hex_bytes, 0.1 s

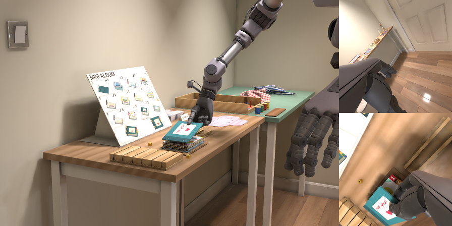R 79 361 1643, -45 28 -85, 3 95 30, 0, tips 15 39 124, 21 53 125, 5 52 125, -12 43 56, -28 41 50. L 241 200 665, 0 100 0, 88 0 48, 96, tips 15 12 123, 26 -105 124, 5 -106 125, -16 -106 122, -40 -102 103. Base. Camera 439, 0 19 98, 100 -1 0

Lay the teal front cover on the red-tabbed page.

80181C80C800800800FFF800800800800800800800800800800800800800800800800800800800800800000800800800800800800800800800800800800800800800800800800
